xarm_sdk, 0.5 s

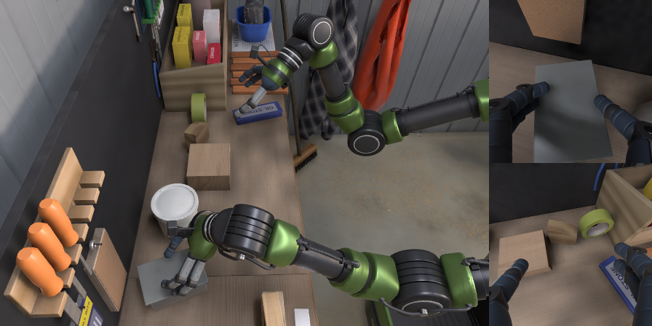R 738 -300 184, 69 -18 -70, -18 -98 8, 109, tips 0 -64 146, 12 62 147, -12 63 147. L 893 123 71, 64 19 -74, 19 -98 -8, 62, tips 0 39 145, 12 -34 146, -12 -47 146. Camera 747 500 779, -1 -69 -73, -100 2 -1
right.set_servo_cartesian([738.0, -299.6, 184.2, 173.5, -44.9, -5.8])
right.set_gripper_position(735)
right.move_thumb(0.0, -63.5, 146.1)
right.move_index(11.5, 62.5, 146.7)
right.move_middle(-11.5, 62.9, 146.8)
left.set_servo_cartesian([892.8, 122.7, 71.1, -173.7, -41.7, 6.8])
left.set_gripper_position(420)
left.move_thumb(0.0, 38.9, 144.7)
left.move_index(11.5, -34.1, 146.0)
left.move_middle(-11.5, -46.9, 146.1)

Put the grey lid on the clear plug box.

right.set_servo_cartesian([739.3, -299.3, 183.2, 173.5, -44.8, -5.8])
right.set_gripper_position(737)
right.move_thumb(0.0, -63.8, 146.0)
right.move_index(11.5, 62.8, 146.6)
right.move_middle(-11.5, 62.6, 146.7)
left.set_servo_cartesian([892.4, 122.6, 49.8, -173.9, -40.4, 6.9])
left.set_gripper_position(316)
left.move_thumb(0.0, 32.6, 144.3)
left.move_index(11.5, -34.0, 146.1)
left.move_middle(-11.5, -35.0, 145.9)
